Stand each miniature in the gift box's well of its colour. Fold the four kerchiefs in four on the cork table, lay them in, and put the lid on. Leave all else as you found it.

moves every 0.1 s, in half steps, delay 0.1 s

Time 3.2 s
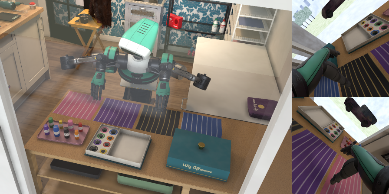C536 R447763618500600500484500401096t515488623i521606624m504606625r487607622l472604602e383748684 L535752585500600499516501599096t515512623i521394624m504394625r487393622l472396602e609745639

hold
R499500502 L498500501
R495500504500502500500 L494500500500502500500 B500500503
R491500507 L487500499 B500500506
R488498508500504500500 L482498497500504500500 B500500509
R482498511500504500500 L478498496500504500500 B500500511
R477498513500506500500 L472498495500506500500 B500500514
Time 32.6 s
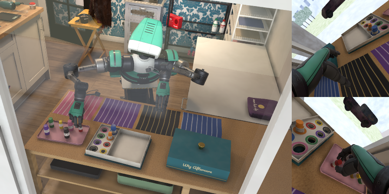C536 R422781565500600500484500401020t515529624i524563626m506565625r490540566l479539560e392753665 L535752585500600499516501599096t515512623i521394624m504394625r487393622l472396602e607742648

Rt500504500i500494500m500495500
Rt500499500i500499500m500495500
Rt500499500m500495500
Rt501504499i499496499m500500499
Rt501511497i499493498m500499498r500500498l500500498
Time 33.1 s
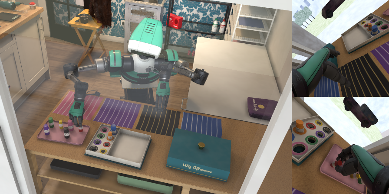C536 R422781565500600500484500401015t515529625i524560626m506559626r490540566l479539560e392753665 L535752585500600499516501599096t515512623i521394624m504394625r487393622l472396602e607742648

Rt501512497m500499499r500500497
Rt501511497m500497499r500500497l501500497
Rt502511497i498493498m500496499r500500497
Rm500495498r500500497l501501497
Rr500500497
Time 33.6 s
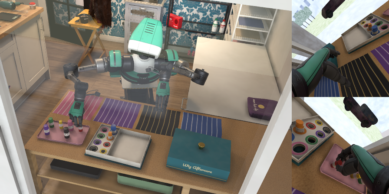C536 R422781565500600500484500401012t514532624i524559626m506560625r490540562l479539556e392753665 L535752585500600499516501599096t515512623i521394624m504394625r487393622l472396602e607742648

Rr500500497l500500498
R500496500r500501497l500500498
R500478500
R500454500i499492497r500501498l500501498
R500428500
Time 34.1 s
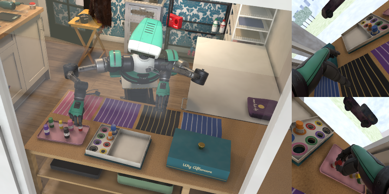C536 R422779565500600500484500401012t514532624i524558626m506560625r490541558l479540553e392753665 L535752585500600499516501599096t515512623i521394624m504394625r487393622l472396602e607742648

R504414499
R516412489t503511497r500501499l500501499
R533424476501500502500e532484443
R553454460t503512497e540484435
R569480448t503513496r499501499
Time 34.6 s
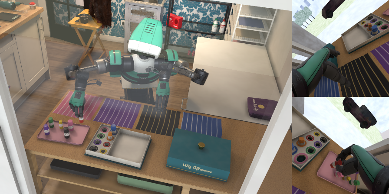C536 R426759562500600500484500401012t514532624i525558626m506560625r490542557l478542551e396751656 L535752585500600499516501599096t515512623i521394624m504394625r487393622l472396602e607742648

R577498441t503514496i498492497m500495498
R579500441i498491497
R580498443t503515496
R580498443
R580500443
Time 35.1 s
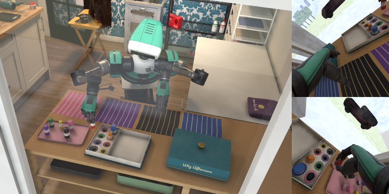C536 R445758547500600501484501401012t515532624i525558626m506560625r490542556l478542551e410749639 L535752585500600499516501599096t515512623i521394624m504394625r487393622l472396602e606742647

R578504443
R570518447
R559536457
R536556473
R514566490e496524501
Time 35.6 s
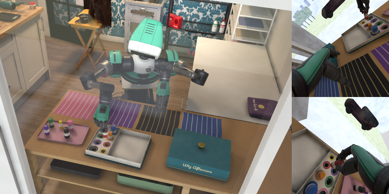C536 R463763535499600501484501401012t515532624i525558626m506560625r490542556l478542551e427747628 L535752585500600499516501599096t515512623i521394624m504394625r487393622l472396602e606742647

R499558498
R498540501
R501522502
hold
hold
